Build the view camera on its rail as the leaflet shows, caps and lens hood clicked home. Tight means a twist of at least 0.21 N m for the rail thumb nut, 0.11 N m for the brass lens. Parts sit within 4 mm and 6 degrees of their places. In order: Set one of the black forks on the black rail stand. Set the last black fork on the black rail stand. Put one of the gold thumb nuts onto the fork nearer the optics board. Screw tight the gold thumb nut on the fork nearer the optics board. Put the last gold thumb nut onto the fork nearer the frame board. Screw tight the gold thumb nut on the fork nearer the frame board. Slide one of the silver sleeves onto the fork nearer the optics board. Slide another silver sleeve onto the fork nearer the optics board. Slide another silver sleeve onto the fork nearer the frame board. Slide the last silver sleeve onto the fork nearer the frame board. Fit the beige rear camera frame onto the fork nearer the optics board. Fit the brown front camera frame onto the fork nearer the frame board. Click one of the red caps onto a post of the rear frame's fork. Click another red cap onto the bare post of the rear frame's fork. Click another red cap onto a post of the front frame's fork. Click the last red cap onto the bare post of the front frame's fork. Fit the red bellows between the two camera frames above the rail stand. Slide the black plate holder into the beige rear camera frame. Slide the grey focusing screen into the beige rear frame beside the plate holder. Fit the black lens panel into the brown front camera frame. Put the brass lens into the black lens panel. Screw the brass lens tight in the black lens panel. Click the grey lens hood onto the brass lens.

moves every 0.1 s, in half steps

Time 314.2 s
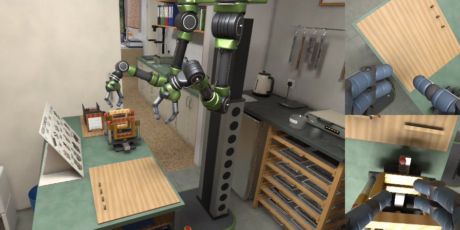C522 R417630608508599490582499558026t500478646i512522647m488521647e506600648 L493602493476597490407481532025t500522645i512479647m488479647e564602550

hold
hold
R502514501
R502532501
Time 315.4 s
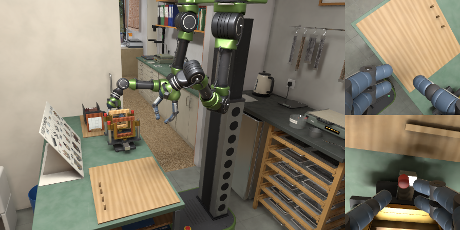C522 R417657608508599490582499558026t500478646i512522647m488521647e509601649 L493602493476597490407481532025t500522645i512479647m488479647e564602550

hold
hold
hold
R502510501
R503522499499502502500
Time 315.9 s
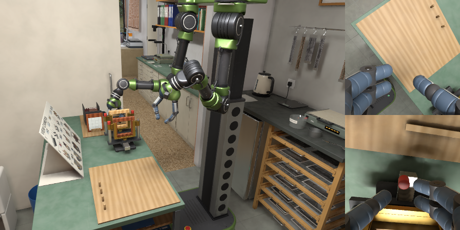C522 R417658608508599490582499558026t500478646i512522647m488521647e509601649 L493602493476597490407481532025t500522645i512479647m488479647e564602550

R503532499
R504536500
R504534500
R504528500t500504500i500495500m500495500
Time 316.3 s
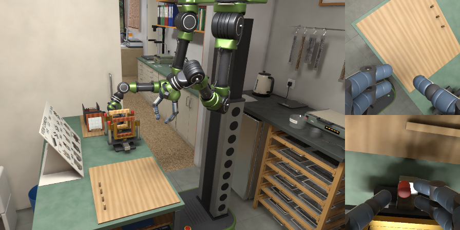C522 R417664607507599490582500557026t500478646i512522647m488521647e510601649 L493602493476597490407481532025t500522645i512479647m488479647e564602550

R502518501t500505500i500494500m500494500
Rt500505500i500494500
Rt500505500i500494500m500494500
Rt500505500i500494500m500494500
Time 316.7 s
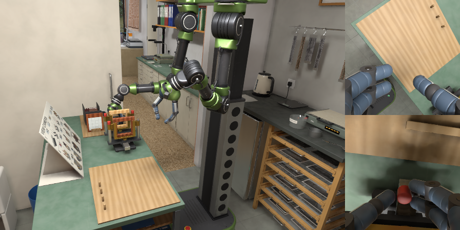C522 R417666607507599490582500557015t500483646i512516647m488515647e509601649 L493602493476597490407481532025t500522645i512479647m488479647e564602550

Rt500505500i500494500m500494500
Rt500501500i500493500m500499500
Ri500493499m500499499
Ri500492499
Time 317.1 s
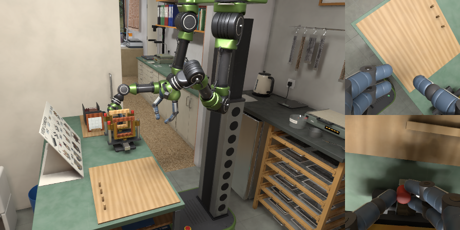C522 R417666607507599490582500557010t500484646i512510648m488513647e509601649 L493602493476597490407481532025t500522645i512479647m488479647e564602550

Rt500506498i500497498m500495498
Rt500510497i500496498m500493498
hold
Ri500495498
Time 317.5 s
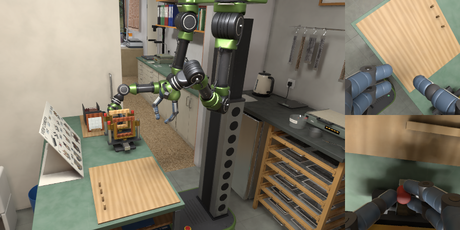C522 R417666607507599490582500557008t500486646i512510648m488512647e509601649 L493602493476597490407481532025t500522645i512479647m488479647e564602550

Rt500507497i500494497
R502496501
R502484501
R502466501t500508497m500493497
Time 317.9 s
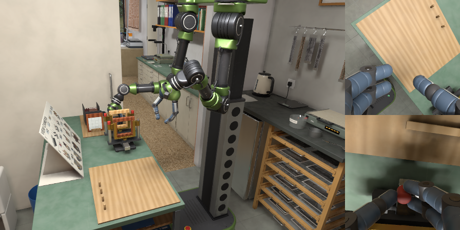C522 R417666607507599490582500557008t500486645i512510647m488512647e510601649 L493602493476597490407481532025t500522645i512479647m488479647e564602550

R502432501498496510500
R504400502494494519500m500492497
R506368502493490527500
R508348501492486529500t500509496i500493497
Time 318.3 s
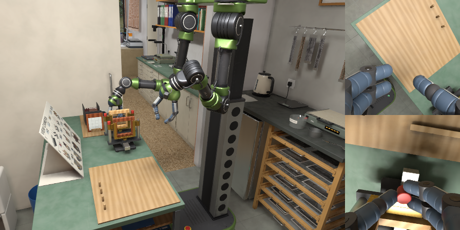C522 R417651607498599488580509559007t500486645i512510647m488512647e514601650 L493602493476597490407481532025t500522645i512479647m488479647e564602550

R512336498494480530500m500492497
R517334490496474531500
R535344473498466527500t500509497
R556358453501458524500
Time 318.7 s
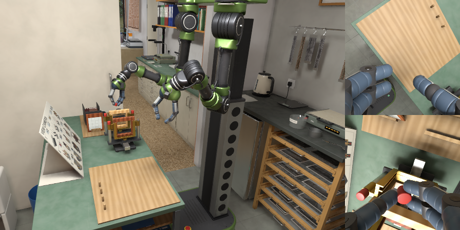C522 R419623605482597483568524569007t500487645i512510647m488512647e519602652 L493602493476597490407481532025t500522645i512479647m488479647e564602550

R582388432503446519500
R604420413506438511500
R619460399510432502500
R623494394513430494500
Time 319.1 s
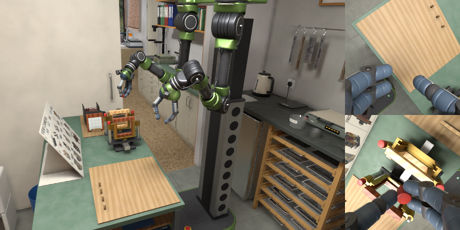C522 R434608592480596481539526588007t500486645i512510647m488512647e520602652 L493602493476597490407481532025t500522645i512479647m488479647e564602550

R615536398519430484500
R602570408522436477500
R576596429525448469500
R549608453526462467500
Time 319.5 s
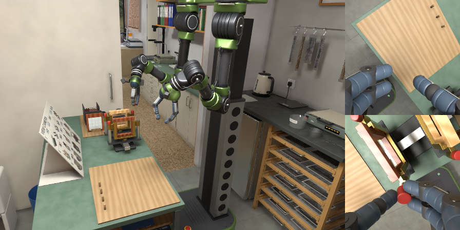C522 R452617576496599489506512599007t500486645i512510647m488512647e516601648 L493602493476597490407481532025t500522645i512479647m488479647e564602550

R528594474523476470500
R513568488515486478500
R505536498
R504516502504498495500
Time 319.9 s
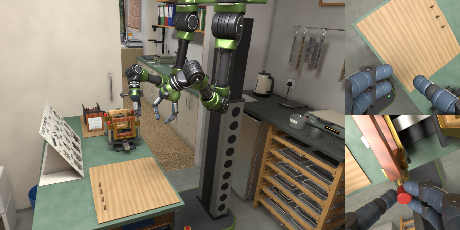C522 R456630573511599500496500600007t500486645i512510647m488512647e512601644 L493602493476597490407481532025t500522645i512479647m488479647e564602550

hold
R502500501500500500500
hold
hold
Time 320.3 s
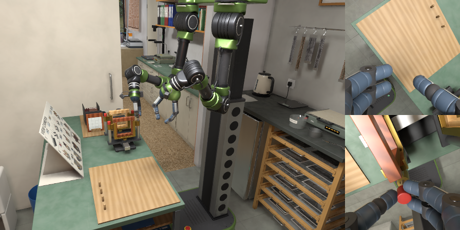C522 R456631573512599501496500600007t500486645i512510647m488512647e512601644 L493602493476597490407481532025t500522645i512479647m488479647e564602550

R501506503499500497500
R500514504
R500520504
R501520503501500498500
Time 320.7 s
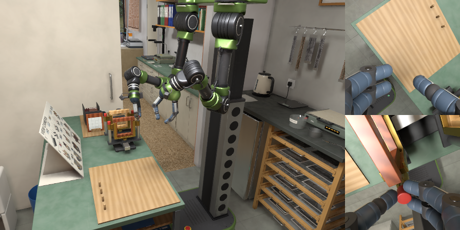C522 R455633573513599500495500600007t500486645i512510647m488512647e512601644 L493602493476597490407481532025t500522645i512479647m488479647e564602550

R501518503
R502514501
R501510503
hold
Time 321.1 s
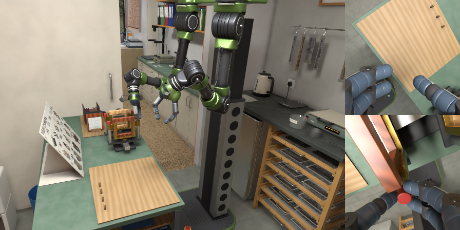C522 R456636573514599501495500600007t500486645i512510647m488512647e512601644 L493602493476597490407481532025t500522645i512479647m488479647e564602550

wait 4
R501500503
hold
hold
R501506503t500514494i500490495m500488495
R501512503503500499500t500517492i500487494m500485494
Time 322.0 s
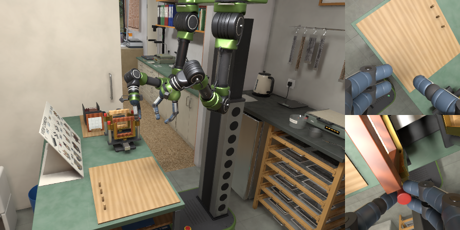C522 R456636573514599501496500600006t500487645i512509646m488512647e512601644 L493602493476597490407481532025t500522645i512479647m488479647e564602550

R501516503
R501516503
R500510504
R500502504
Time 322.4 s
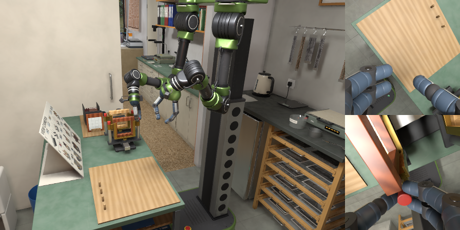C522 R456637573514599502496499600005t500487645i512508646m488512647e512601644 L494602493476597490407481532025t500522645i512479647m488479647e564602550

R500496504
R500492504
hold
hold
